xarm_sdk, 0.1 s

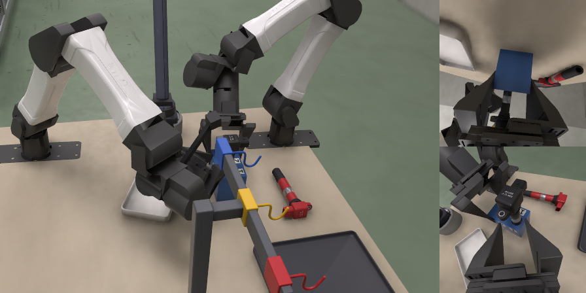R 272 86 108, -52 66 -54, 79 62 -1, 46. L 192 119 50, 70 -8 -71, 11 99 0, 62. Camera 980 -92 685, -78 20 -59, 19 98 7
right.set_servo_cartesian([272.0, 86.4, 108.1, -178.8, -57.3, 127.0])
right.set_gripper_position(521)
left.set_servo_cartesian([191.5, 119.3, 49.7, 179.7, 44.7, 173.3])
left.set_gripper_position(707)

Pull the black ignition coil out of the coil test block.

right.set_servo_cartesian([265.9, 94.5, 102.1, -178.8, -57.3, 127.1])
left.set_servo_cartesian([191.5, 119.2, 49.7, 179.7, 44.7, 173.2])
left.set_gripper_position(593)
